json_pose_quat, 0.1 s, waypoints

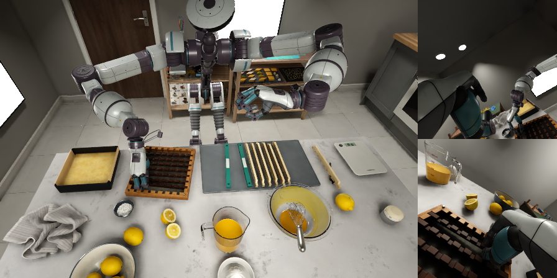R 768 -356 41, 7 3 -100, 99 -14 6, 5, tips 22 46 153, 30 72 154, 6 71 154. L 758 51 394, -1 -71 -70, -1 70 -71, 13, tips 25 -35 134, 26 -82 135, 9 -55 92. Base. Camera 1414 -140 913, -71 8 -70, 10 99 0
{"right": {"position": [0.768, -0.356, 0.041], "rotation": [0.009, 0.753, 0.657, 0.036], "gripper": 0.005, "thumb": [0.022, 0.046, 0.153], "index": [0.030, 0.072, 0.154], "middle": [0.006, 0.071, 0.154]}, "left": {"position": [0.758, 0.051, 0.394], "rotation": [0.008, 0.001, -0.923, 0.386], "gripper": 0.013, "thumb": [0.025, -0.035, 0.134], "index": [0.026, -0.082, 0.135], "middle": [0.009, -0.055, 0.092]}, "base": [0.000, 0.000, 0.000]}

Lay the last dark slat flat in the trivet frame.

{"right": {"position": [0.767, -0.357, 0.038], "rotation": [0.004, 0.753, 0.657, 0.041], "gripper": 0.000, "thumb": [0.022, 0.055, 0.150], "index": [0.030, 0.066, 0.152], "middle": [0.007, 0.068, 0.152]}, "left": {"position": [0.758, 0.051, 0.393], "rotation": [0.007, 0.005, -0.922, 0.387], "middle": [0.009, -0.055, 0.093]}, "base": [0.000, 0.000, 0.001]}
